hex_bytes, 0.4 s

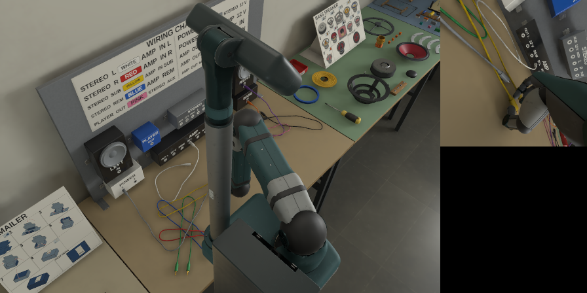R 14 1327 890, 17 93 31, -69 -12 71, 10, tips 17 29 106, 18 65 108, 7 44 74. Base. Camera 1326, 0 77 64, 100 0 0

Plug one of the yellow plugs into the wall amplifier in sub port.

800800800800800800F968008008008007C4801800800800800800800
